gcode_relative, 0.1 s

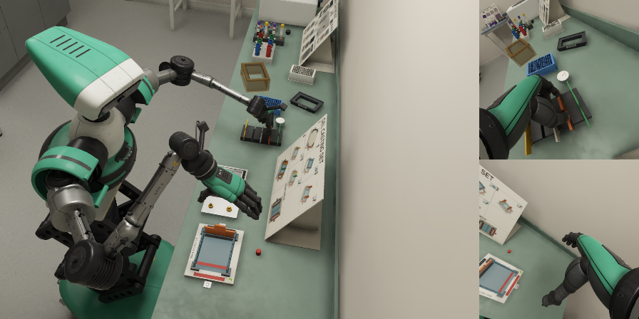R 485 -232 1201, 0 0 -100, 100 0 0, 96, tips 15 -24 116, 21 118 117, 4 119 118, -13 119 114, -28 115 94. L 548 501 856, 27 -1 -96, -1 -100 1, 21, tips 15 -21 124, 15 -71 125, 6 -44 69, -10 -41 61, -22 -40 55. Base. Camera 573 -909 2031, -7 71 -70, 98 16 6

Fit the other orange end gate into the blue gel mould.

T2 G91 G1 X-0.1 Y-3.1 Z10.1 A0.0 B0.0 C0.0 S5.8
